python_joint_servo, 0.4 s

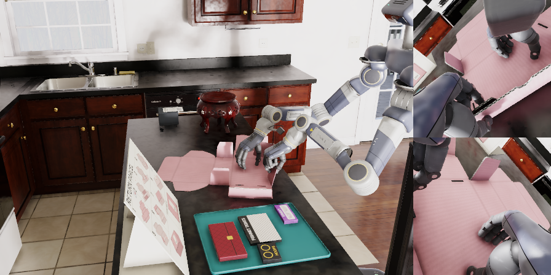R joints 20 46 -58 72 37 -61 1, 590 -44 17, 0 0 -100, 83 55 0, 51, tips 15 13 124, 21 80 125, 4 79 125, -13 80 121, -27 82 109. L joints 34 46 -81 101 17 -82 54, 501 75 50, 0 -1 -100, -100 3 0, 3, tips 16 -34 121, 17 -60 123, 6 -45 63, -10 -43 56, -22 -42 51. Torso joints 675. Base. Camera 615 1472 750, 10 -92 -37, -99 -10 -2
right.servo_j([0.354, 0.794, -1.012, 1.263, 0.649, -1.071, 0.016])
right.gripper.move(0.051)
right.move_thumb(0.015, 0.013, 0.124)
right.move_index(0.021, 0.080, 0.125)
right.move_middle(0.004, 0.079, 0.125)
right.move_ring(-0.013, 0.080, 0.121)
right.move_little(-0.027, 0.082, 0.109)
left.servo_j([0.587, 0.804, -1.408, 1.756, 0.297, -1.435, 0.949])
left.gripper.move(0.003)
left.move_thumb(0.016, -0.034, 0.121)
left.move_index(0.017, -0.060, 0.123)
left.move_middle(0.006, -0.045, 0.063)
left.move_ring(-0.010, -0.043, 0.056)
left.move_little(-0.022, -0.042, 0.051)
torso.move(0.675)
base.move(0.000, 0.000, 0.000)

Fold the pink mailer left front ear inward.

right.servo_j([0.357, 0.775, -1.022, 1.240, 0.646, -1.046, -0.003])
right.gripper.move(0.048)
right.move_thumb(0.012, 0.016, 0.124)
right.move_index(0.021, 0.077, 0.125)
right.move_middle(0.004, 0.082, 0.126)
left.servo_j([0.595, 0.856, -1.364, 1.788, 0.395, -1.440, 0.852])
left.gripper.move(0.055)
left.move_thumb(0.016, 0.003, 0.126)
left.move_index(0.015, -0.101, 0.125)
left.move_middle(0.006, -0.044, 0.069)
left.move_ring(-0.010, -0.040, 0.060)
left.move_little(-0.022, -0.041, 0.055)
torso.move(0.674)
